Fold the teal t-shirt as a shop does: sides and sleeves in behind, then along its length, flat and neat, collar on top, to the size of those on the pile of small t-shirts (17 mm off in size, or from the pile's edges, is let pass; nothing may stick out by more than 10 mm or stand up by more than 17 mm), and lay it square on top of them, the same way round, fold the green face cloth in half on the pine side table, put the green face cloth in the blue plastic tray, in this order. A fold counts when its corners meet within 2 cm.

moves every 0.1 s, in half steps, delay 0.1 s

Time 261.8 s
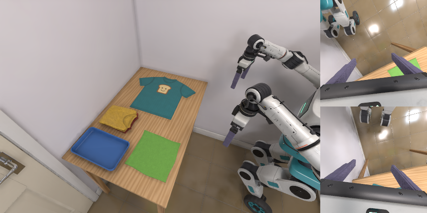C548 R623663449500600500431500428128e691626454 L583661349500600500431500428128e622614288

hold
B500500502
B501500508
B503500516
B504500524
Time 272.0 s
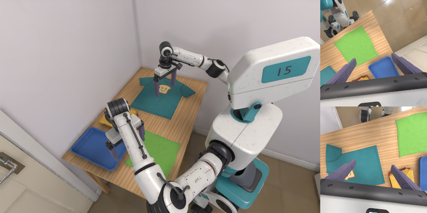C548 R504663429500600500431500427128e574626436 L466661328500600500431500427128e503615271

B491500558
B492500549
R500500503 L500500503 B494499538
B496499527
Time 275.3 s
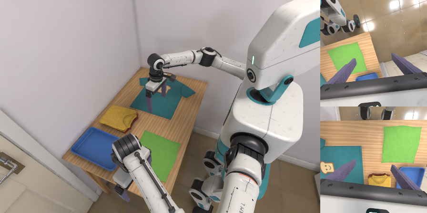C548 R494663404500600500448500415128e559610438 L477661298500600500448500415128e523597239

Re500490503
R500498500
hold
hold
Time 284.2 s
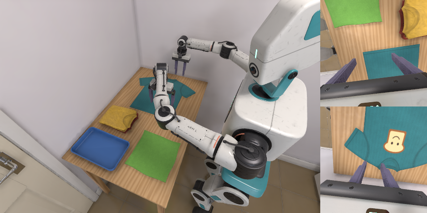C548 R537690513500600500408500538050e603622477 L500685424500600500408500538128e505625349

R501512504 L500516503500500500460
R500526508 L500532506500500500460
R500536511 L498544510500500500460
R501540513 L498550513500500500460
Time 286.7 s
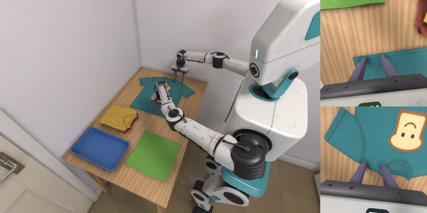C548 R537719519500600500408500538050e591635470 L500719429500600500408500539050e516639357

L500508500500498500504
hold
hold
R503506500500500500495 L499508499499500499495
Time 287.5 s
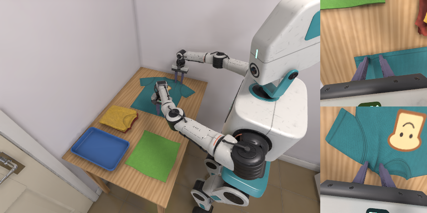C548 R537719519499600500408499538039e592635470 L500719429500600500408500538039e516639357

hold
R501506501500500497495 L500508497500500500495
hold
hold
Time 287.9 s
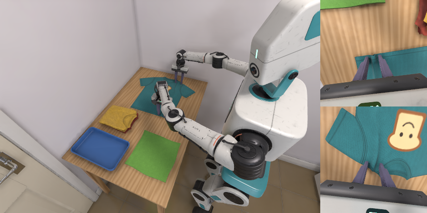C548 R537719519500600500408500538039e591635470 L500719429500600500408499538034e516640357

R503506500500500500500
hold
hold
L499508499499500499504
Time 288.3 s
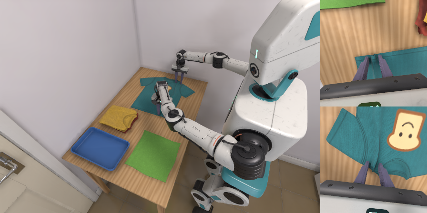C548 R537719519499600500408499538034e592635470 L500719429500600500408499538034e515640357

R503506500499500499495 L499508499499500499495
hold
hold
hold
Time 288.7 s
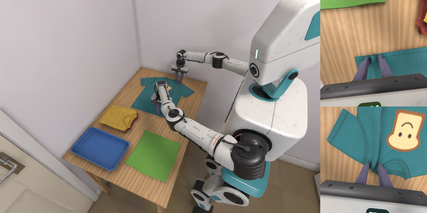C548 R537719519500600500408500538029e591635470 L500719429500600500408500538034e516639357

hold
hold
R501506501501500499494 L500508497500500500495
hold
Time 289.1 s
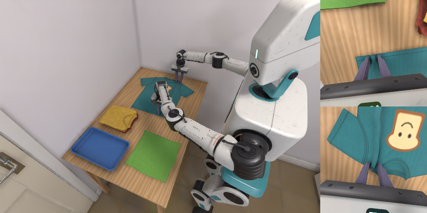C548 R537719519500600500408500538029e591635470 L500719429500600500408500539025e516639357

hold
hold
hold
hold
R503506500499500499495 L499508499499498499494
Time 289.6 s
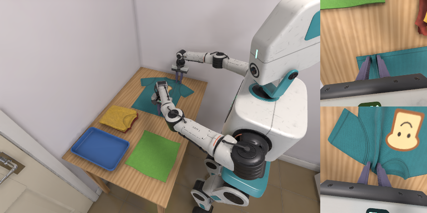C548 R537719519500600500408499538024e591635470 L500719429500600501408500539024e515640357

hold
hold
hold
hold
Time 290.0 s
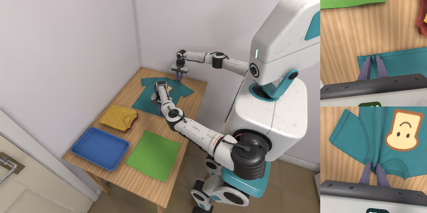C548 R537719519500600500408500538019e591635469 L500719429500600500407500538019e516640357

hold
R501506499500500500495 L500508497500500500495
hold
hold
R501506501
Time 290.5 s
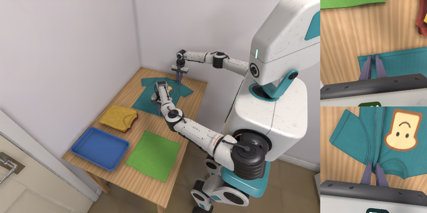C548 R537719519499600500408499538014e592635470 L500719429500600501408500538014e515640357

R501506501499500499496 L499508499499500499495
hold
hold
hold
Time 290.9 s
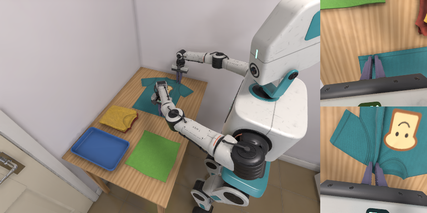C548 R537719519499600500408500538010e591635469 L500719429500600500408500538010e516640357

R503506500501500499497 L499508499499500501497
R503506500501500499497
L499508499500500500503
hold
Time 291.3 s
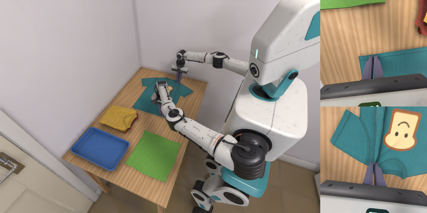C548 R537719519499600500408499538006e592635470 L500719429500600500408500538005e516639357

L499508499500500500495
hold
hold
hold
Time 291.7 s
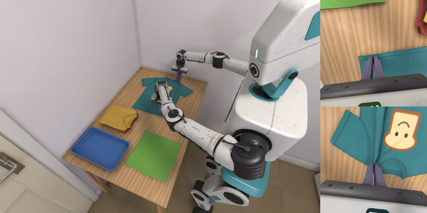C548 R537719519499600500408499538006e592635470 L500719429500600500408499539005e516640357

hold
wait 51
R499494499 L497496497
R496482498 L494484497
R493468498499500499495 L490470496
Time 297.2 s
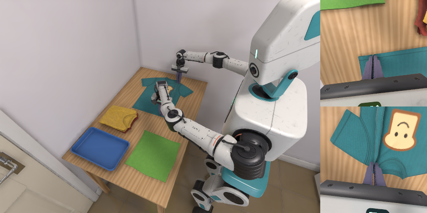C548 R537718519500600500408500538005e592634470 L500718429500600500408500538003e515640356

R492460497 L490460496
R490458496500500500500 L489458497
R492460497 L490460498
R492466497 L492464497e490478498
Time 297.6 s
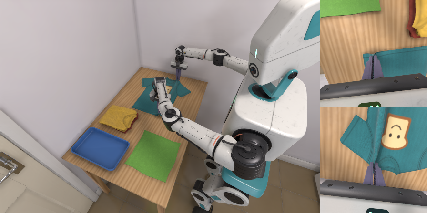C548 R535709518500600500408500538004e592631471 L497710428500600500408500538003e512636355

R493472498 L494472497e490478498
R496484498 L497484497
hold
hold
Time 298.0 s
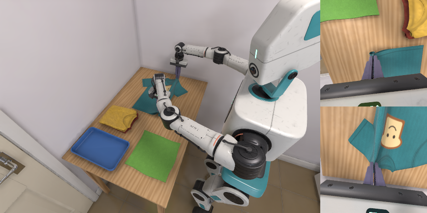C548 R534704518500600500408500538004e592628471 L496704428500600500408500538003e510632354

hold
hold
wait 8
R499484499 L497486500
R497468497 L496470498
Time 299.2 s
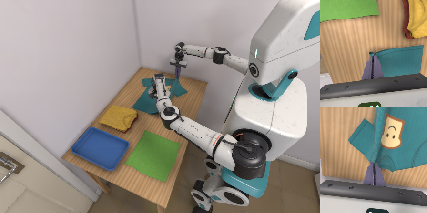C548 R534704518500600500408500538004e592628471 L496704428500600500408500538003e510632354

R497458497 L496458496
R496454498 L496452496
R494448500 L494448497499500499500
R494444497 L494444497
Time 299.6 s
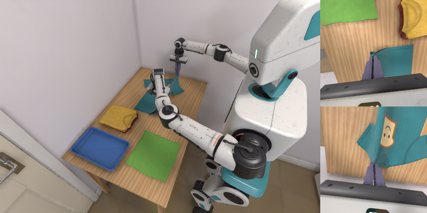C548 R533695518500600500408500538004e593624472 L495695427500600500408500538003e508629353

R496442496 L494442497
R494440497 L493440496
R493440496 L494440494
R494440494 L494440494
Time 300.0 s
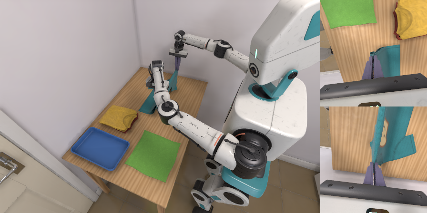C548 R531682517500600500408500538004e592618472 L494682427500600500408500538003e507622353

R496442493 L496442493
R496444493 L497444491
R497446491 L499446490
R500446489 L499446487e495466491
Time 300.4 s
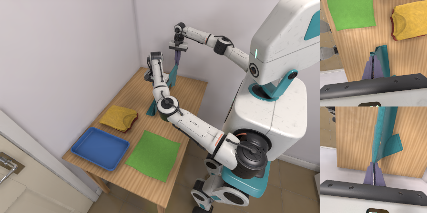C548 R530670516500600500408500538004e590612471 L493671425500600500408500538003e507616353

R503444483 L503444483
R508442479 L505442479
R510442476 L508442476
R511442473 L511442473e489466477
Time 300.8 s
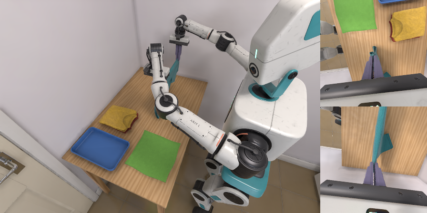C548 R531656512500600500408500538004e592606471 L494657421500600500408500538003e505610350

R512444472 L512444472e488456470
R513448471 L513448471e491452473
R515452472 L516452471e494454473
R518458475 L516458473e496456473
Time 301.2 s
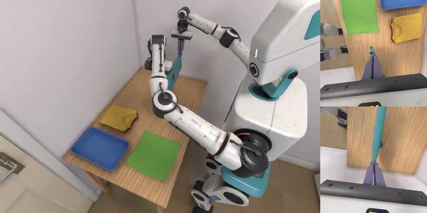C548 R533646506500600500408500538004e597601473 L496646416500600500408500538003e502601344

R519464476e524476505 L518464475e498462474
R517470478e528474503 L517470478e501466477
R519476479500500503500e535478505 L519476479e501468477
R522482482501500504500e545484510 L523480481e501470477
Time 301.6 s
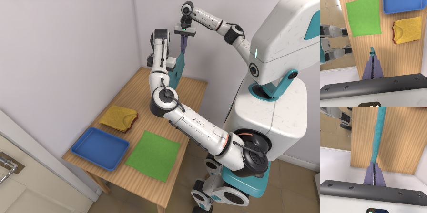C548 R538637500500600501408499538004e602597474 L500637410500600500408500538003e501592338

R526484481501500504500e546492511 L526484481e499478479
R529484481501500504500e546492508 L529486481
R530486479500500506500e551492507 L530486479
R533488480501500507500e554496507 L532484478e500480480
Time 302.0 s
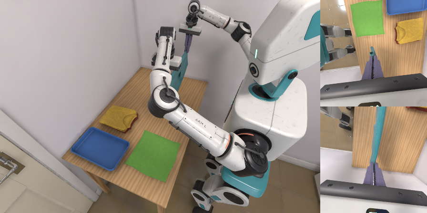C548 R543633496496600503408495538004e612594476 L506634405500600500408500538003e501587334

R534488478503500506500 L533488480e505472479
R536488480501500504500 L533490480e502478482
R532488481501500504500 L532490481
R530492482500500506500 L530490482
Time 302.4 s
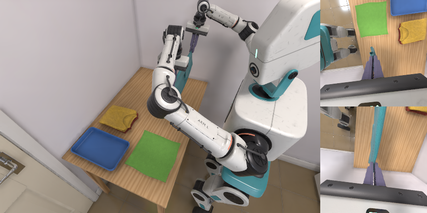C548 R551631492491599504408490538004e624594477 L513631401500600500408500538003e501582329

R530492485501500507500 L530492482
R527492485503500506500 L529492484
R523492486501500504500 L523492486
R519494488501500504500 L517494489
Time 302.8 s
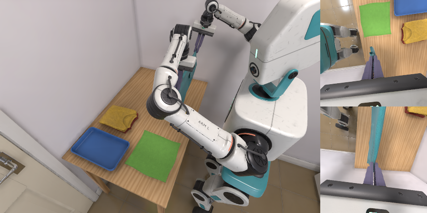C548 R557629488486599506409485538004e632596478 L520629397500600500408500538003e501581327

R510496493 L510496493
R504498499
L500500500
hold
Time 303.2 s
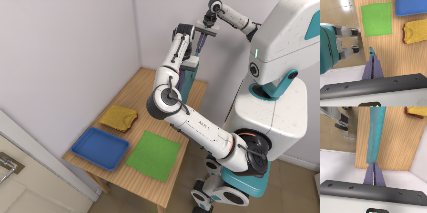C548 R559628487484599507409483538004e636597478 L521628396500600500408500538003e501580326

hold
hold
hold
hold
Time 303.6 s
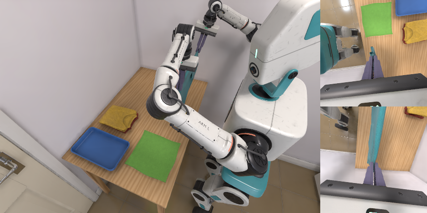C548 R559628487484599506409483538004e636597478 L521628396500600500408500538003e501580326

hold
hold
hold
hold
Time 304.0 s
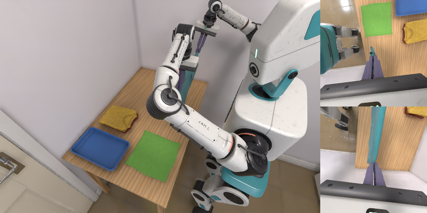C548 R559628487484599506409483538004e636597478 L521628396500600500408500538003e501580326

hold
hold
hold
hold
hold
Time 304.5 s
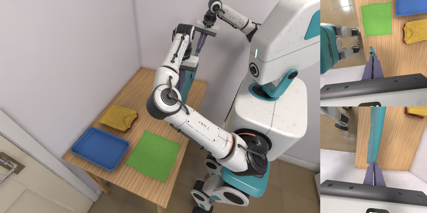C548 R559628487484599506409483538004e636597478 L521628396500600500408500538003e501580326

hold
hold
hold
hold
R511500495501500504500 L510500496
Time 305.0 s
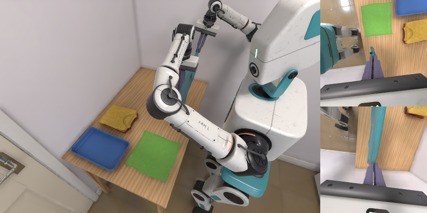C548 R559628487484599506409483538004e636597478 L521628396500600500408500538003e501580326

R524502491503500506500 L517502492
R537502487503500506500 L526502489
R541504483501500504500 L529502489
R544504483501500504500 L530504488e506490494
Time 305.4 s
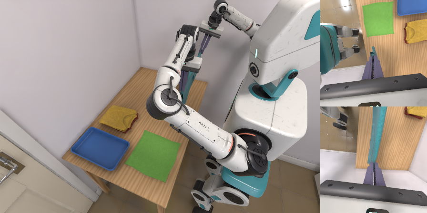C548 R565629484481598509410479537004e642600477 L526629394500600500408500538003e501580326

R549504481503500506500 L534506487
R550504480501500507500 L536506485
R550506480500500506500 L536504485
R547506480501500504500 L534506487
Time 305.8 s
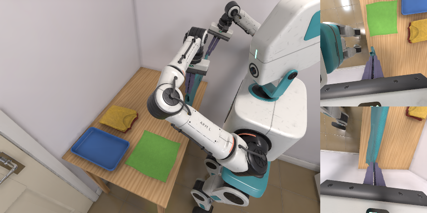C548 R575630480476596510411474537004e653606476 L533630392500600500408500538003e502578325

R546508481501500504500 L533508488
R541508483501500504500 L530508488
R539510485501500504500 L529508489
R534516487 L526516489
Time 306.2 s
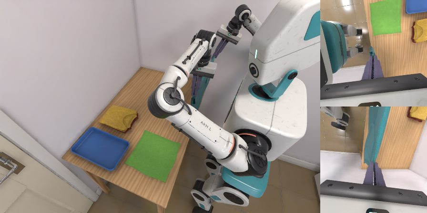C548 R585632476472595512412470537004e662612472 L540632389500600500408500538003e502578325

R531524487 L524524491
R530530488 L523530492
R529534489 L520534492e499502501
R521532491 L514534495
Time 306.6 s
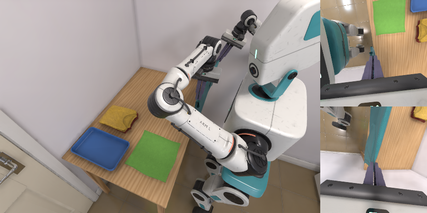C548 R592637473472595512412469536004e670618468 L545637387500600500408500538003e502578326

R514528495 L509528497
R503522500500500497500 L500520500
R491514503497500494500 L493512501
R480508508496500493500 L484510504
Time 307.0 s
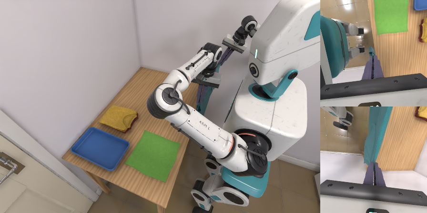C548 R594643472473596511412471537004e674622465 L547643387500600500408500538003e502580327

R470506512497500491500 L479508507
R461506515499500493500 L473506509
R456506517497500494500 L470506512
R453506520497500494500 L467506512
